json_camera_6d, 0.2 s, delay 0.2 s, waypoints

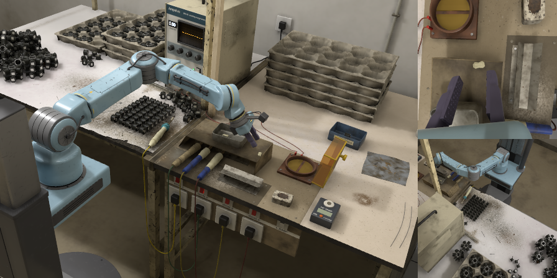R 156 13 1581, 52 78 34, -27 53 -80, 36. Camera 1023, 6 -82 -57
{"arm": {"position": [0.156, 0.013, 1.581], "rotation": [0.811, -0.322, -0.488, -0.273, 0.530, -0.803], "gripper": 0.036}}

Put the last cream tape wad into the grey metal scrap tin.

{"arm": {"position": [0.174, 0.048, 1.602], "rotation": [0.810, -0.319, -0.492, -0.279, 0.528, -0.802], "gripper": 0.036}}
